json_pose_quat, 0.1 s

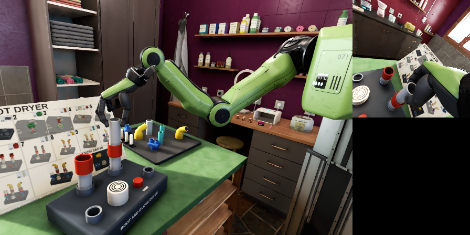R 680 -196 232, 2 4 -100, 98 -18 1, 27, tips 14 25 124, 23 66 125, 6 68 124, -10 43 56. Base. Camera 672 380 431, -30 -91 -30, -96 29 7
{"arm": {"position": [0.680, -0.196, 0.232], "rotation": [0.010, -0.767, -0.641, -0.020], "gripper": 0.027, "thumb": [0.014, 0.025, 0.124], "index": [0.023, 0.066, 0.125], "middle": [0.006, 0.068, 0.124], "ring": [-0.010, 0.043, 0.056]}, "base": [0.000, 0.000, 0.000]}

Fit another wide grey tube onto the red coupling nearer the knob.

{"arm": {"position": [0.680, -0.196, 0.222], "rotation": [0.012, -0.767, -0.641, -0.017], "gripper": 0.012, "thumb": [0.019, 0.057, 0.112], "index": [0.021, 0.050, 0.120], "middle": [0.006, 0.053, 0.119]}}
